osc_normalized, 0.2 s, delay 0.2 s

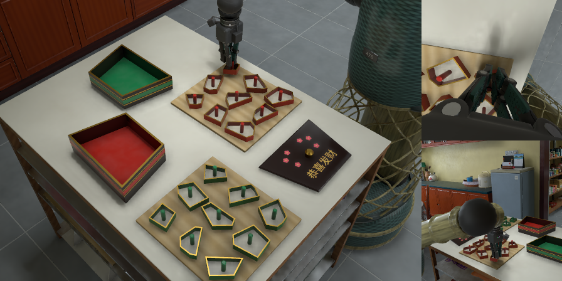R 531 -333 68, -1 0 -100, -99 -14 1, 11. Base. Camera 1271 717 1049, -36 -57 -74, -84 54 0

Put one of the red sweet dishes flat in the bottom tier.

[0.178, 0.087, 0.169, 0.003, -0.004, 0.074, 1.00, 0.000, 0.000, 0.000]
